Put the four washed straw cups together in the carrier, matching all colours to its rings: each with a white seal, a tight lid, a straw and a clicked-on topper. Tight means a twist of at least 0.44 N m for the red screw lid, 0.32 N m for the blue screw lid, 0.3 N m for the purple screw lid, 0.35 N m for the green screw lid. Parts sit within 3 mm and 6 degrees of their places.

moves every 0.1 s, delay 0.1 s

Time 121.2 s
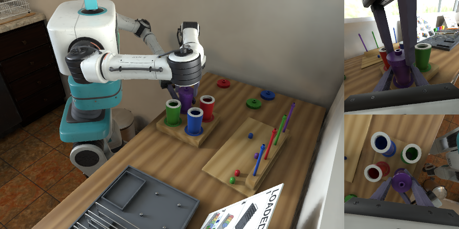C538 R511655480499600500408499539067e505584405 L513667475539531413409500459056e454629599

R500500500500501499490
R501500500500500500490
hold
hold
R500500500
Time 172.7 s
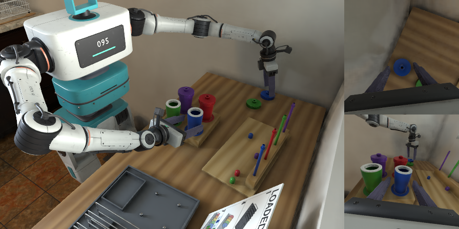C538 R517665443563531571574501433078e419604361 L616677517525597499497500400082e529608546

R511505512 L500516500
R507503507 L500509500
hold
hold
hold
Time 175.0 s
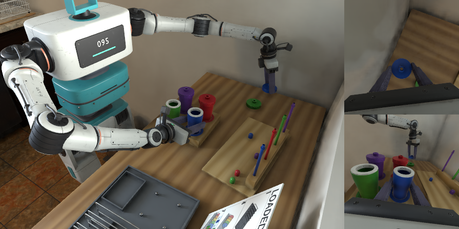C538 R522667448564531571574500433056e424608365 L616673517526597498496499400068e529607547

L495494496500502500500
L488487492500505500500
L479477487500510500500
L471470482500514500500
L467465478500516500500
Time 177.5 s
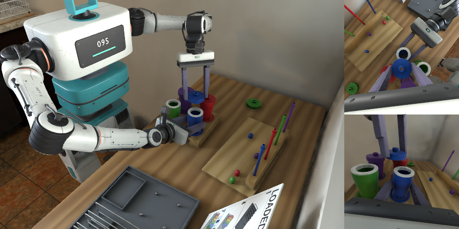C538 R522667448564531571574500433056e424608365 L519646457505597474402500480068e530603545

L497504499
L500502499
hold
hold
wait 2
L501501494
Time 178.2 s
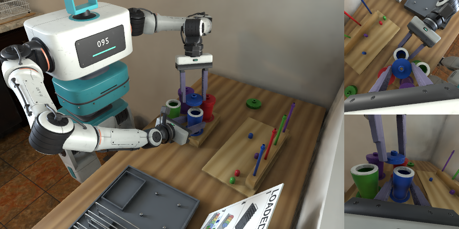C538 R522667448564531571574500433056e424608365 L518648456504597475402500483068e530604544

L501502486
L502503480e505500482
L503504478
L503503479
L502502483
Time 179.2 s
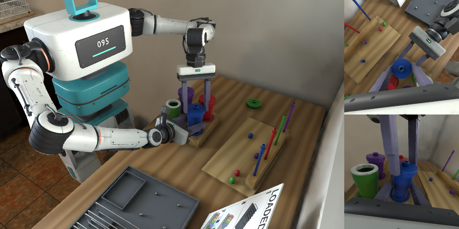C538 R522667448564531571574500433056e424608365 L519652444504597475402500483068e532606532

hold
L501501500
hold
L501501500500500500514
hold
hold
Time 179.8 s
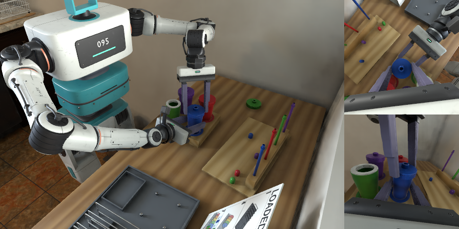C538 R522667448564531570574500433056e424608365 L519653444504597475402499483068e532607532

hold
hold
hold
L499492500
L499484500
L500480501505501500500
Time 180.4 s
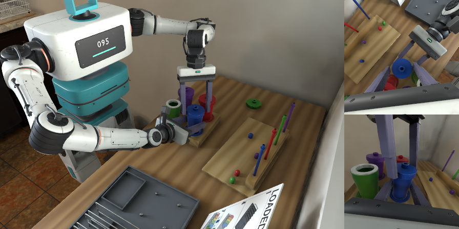C538 R522667448564531571574500433056e424608365 L519652444504597475402499483082e532606532

L500479502510501501500
L500485502513501502500
L500493502514501503500e501484472
L500498502511501502500e500485479
L500500501507500501500e500486487
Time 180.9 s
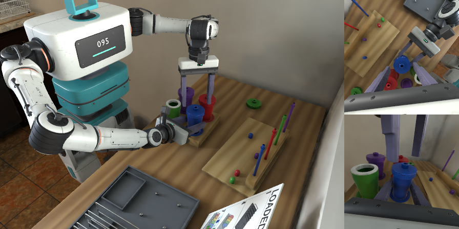C538 R522667448564531571574500433056e424608365 L519644445501600492401499484082e533599520

L500501500504500500500
L501499500502500500500e501493497
hold
L500500500
hold
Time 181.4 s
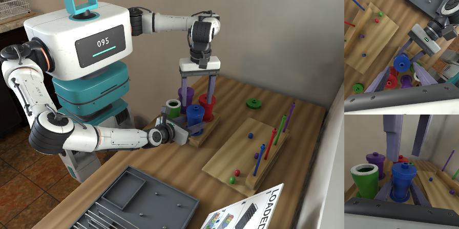C538 R522667448564531571574500433056e424608365 L519643445500600500401500485082e533594517

hold
hold
Re500501500 L499507499e500497501
L499514499e500495503
L500519500e500499502
L500521500
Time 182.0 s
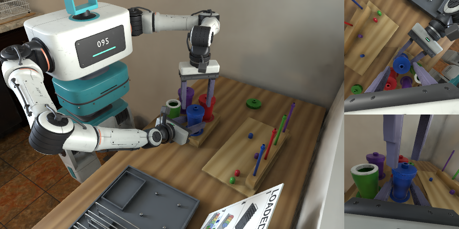C538 R522667448564531571574500433056e424608365 L519647445500600500401500485082e533593517

L500517500
L500510500
L500504500
hold
hold
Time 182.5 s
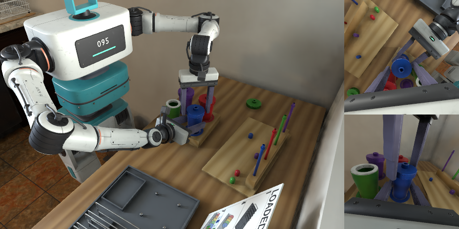C538 R522667448564531571574500433056e424608365 L519654445500600500401500485082e534596518

L500500500500500500460
L500500500500500500460
L500500500500500500460
hold
L500500500500500500460
L500500500500500500490
L500500500500500500490
L500500500500500500490
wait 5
L500500500500522500500
L500500500500545500500
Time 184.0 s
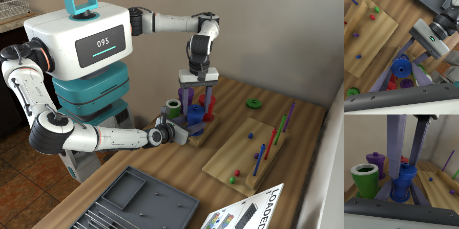C538 R522667448564531571574500433056e424608365 L519654445500600500401500485068e534596518

L500500500500553500500
L500500500500553500500
L500500500500553500500
L500500500500553500500
L500500500500553500500
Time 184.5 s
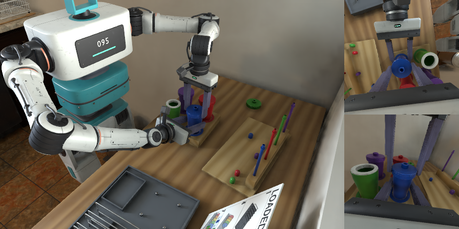C538 R522667448564531570574500433056e424608365 L519654445499600500429500570068e534597518

L500500500500553500500
L500500500500554500500
L500500500499554500500
L500500500499553500500e500496500
L500500500500553500500
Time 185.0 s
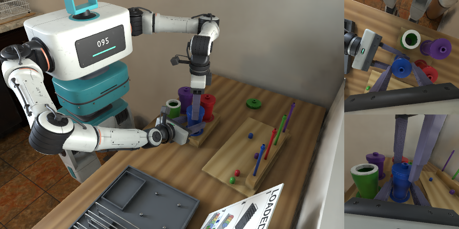C538 R522667448564531570574500433056e424608365 L519654445499600500521500598068e533597518

L500500500500553500500
L500500500499553500500
L500500500499554500500
L500500499500550500514
L500500499500531500510
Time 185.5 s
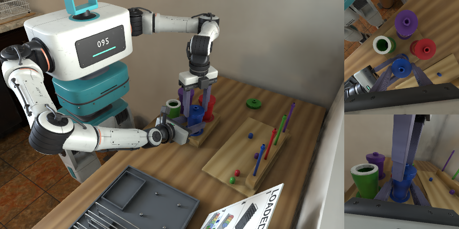C538 R522667448564531570574500433056e424608365 L519654445500600500594500534068e534597518

L500500500499511500500
hold
hold
hold
L500500500500496500500
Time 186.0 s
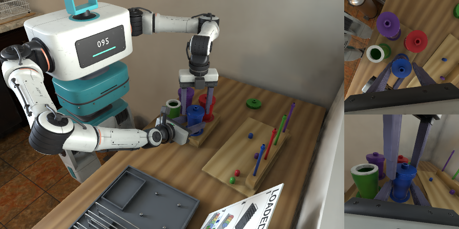C538 R522667448564531571574500433056e424608365 L519654445500600500600500507078e533597518

L500500500500478500500
L500500500500458500500
L500500500500449500500
L500500500500447500500e500496499
L500500500500447500500
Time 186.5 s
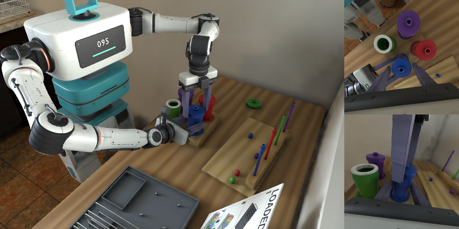C538 R522667448564531571574500433056e424608365 L519654445500600500583500556078e534597518

L500500500500447500500
L500500500500447501500
L500500500500447501500
L500500500500447500500
L500500500500447500500
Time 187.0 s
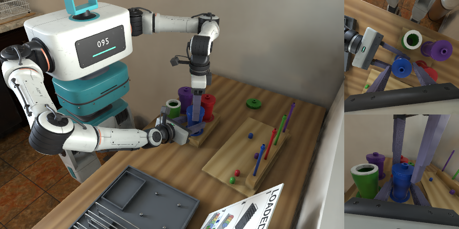C538 R522667448564531571574500433056e424608365 L519654445500600500497500600078e534597518

L499500500500448500500
L500500500500447500500
L500500500500447500500
L500500500500447500500
L500500500500447500500e500498500
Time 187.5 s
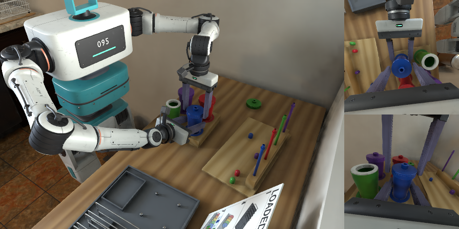C538 R522667448564531571574500433056e424608365 L519654445500600500414500551078e533597518

L500500500500448500500
L500500500500448500500
L500500500500447500500
L500500500500447500500
L500500500500447500500
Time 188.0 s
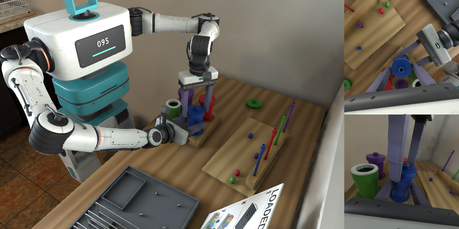C538 R522667448564531571574500433056e424608365 L519654445500600500410500456078e534597518

L500500500500447500500e500495499
L500500500500447500500
L500499500500447500500
L500500500500448500500
L500500500500448500500
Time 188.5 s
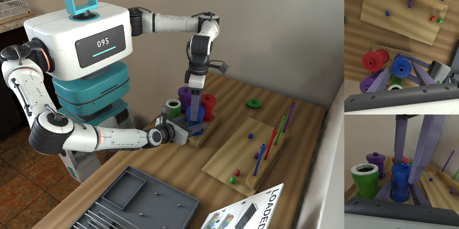C538 R522667448564531571574500433056e424608365 L519654445500600500489500401078e534596518

L500500500501447500500
L500500500501447500500
L500500500500451500500
L500500500500469500500
hold
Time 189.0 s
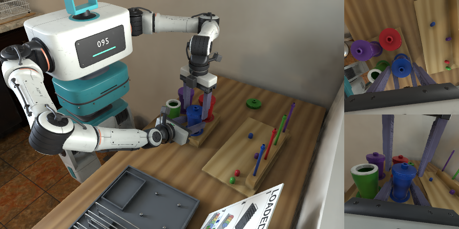C538 R522667448564531571574500433056e424608365 L519654445500600500576500435078e534596518

hold
L500500500500500500460
L500500500500500500460
L500500500500501500460
hold
L500500500500500500460
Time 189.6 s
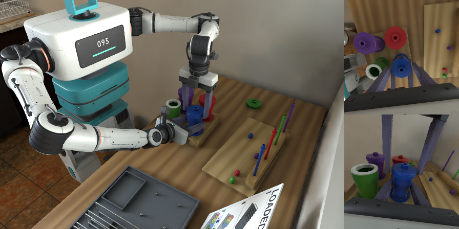C538 R522667448564531571574500433056e424608365 L519654445500600500582500443070e534596518

L500500500500500500490
L500500500500500500490
L500500500500500500490
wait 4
L500500500500522500500
L500500500500544500500
L500500500500552500500
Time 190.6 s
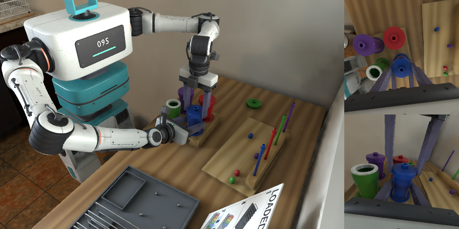C538 R522667448564531571574500433056e424608365 L519654445500600500574500432068e534596518

L500500500500553500500
L500500500500553500500
L500500500500553500500e500498500
L500500500499553500500
L500500500499553500500
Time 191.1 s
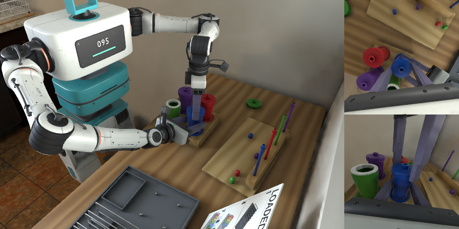C538 R522667448564531571574500433056e424608365 L519654445500600500484500401068e533597518

L500500500500553500500
L500500500500553500500
L500500499500553500500
L500500500500553500500
L500500500500553500500
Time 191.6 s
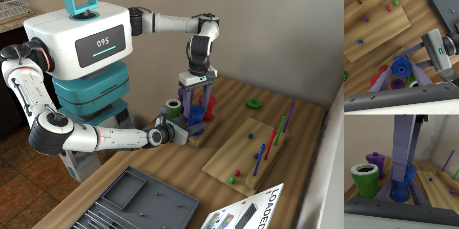C538 R522667448564531570574500433056e424608365 L519654445500600500408500461068e533597518

L500500500500553500500e500498500
R500500500 L500500500500553500500
L500500500500553500500
L500500500500553500500
L500500500500553500500
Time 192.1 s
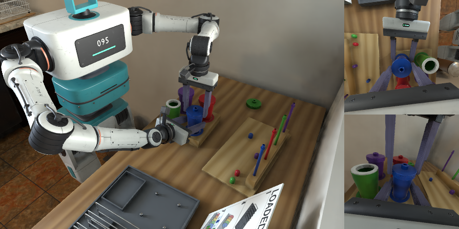C538 R522667448564531571574500433056e424608365 L519654445500600500417500556068e533597518

L500500500500552500500
L500500500500552500500
L500500500500553500500
L499500500500553500500
L499500500500553500500e500498499
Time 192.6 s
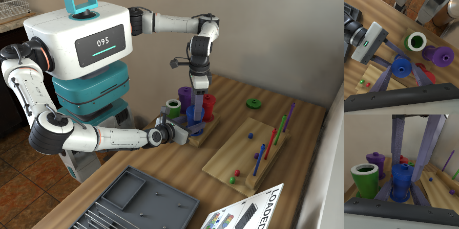C538 R522667448564531570574500433056e424608365 L519655445500600500502500600068e533597518

L500500500500553500500
L500500500500553500500
L500500500500553500500
L500500500500553500500
L500500500500550500514
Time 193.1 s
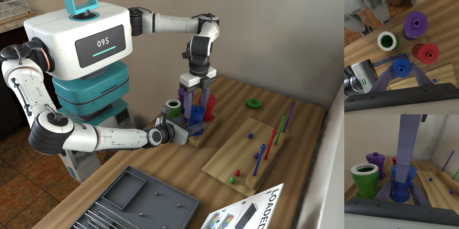C538 R522667448564531570574500433056e424608365 L519655445500600500585500552068e533597518

L500500500500531500510
hold
hold
L500500500500500500500
hold
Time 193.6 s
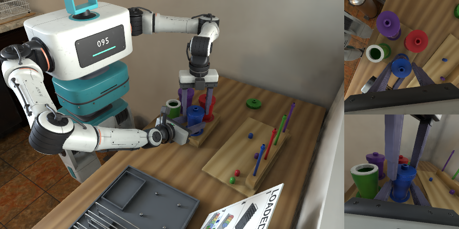C538 R522667448564531571574500433056e424608365 L519655445500600500600500508078e533597518

L500500500500496500500
L500500500500477500500
L500500500500458500500e500498500
L500500500500449500500
L500500500500447500500
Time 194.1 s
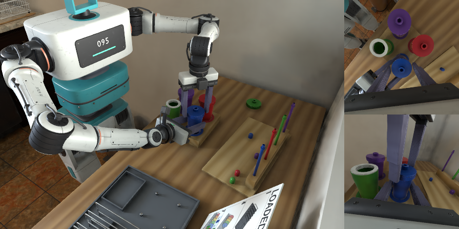C538 R522667448564531571574500433056e424608365 L519655445500600500592500539078e533597518

L500500501500446500500
L500500500500446500500
L500500500500446500500e500497499
L500500500500447500500
L500500500500447500500
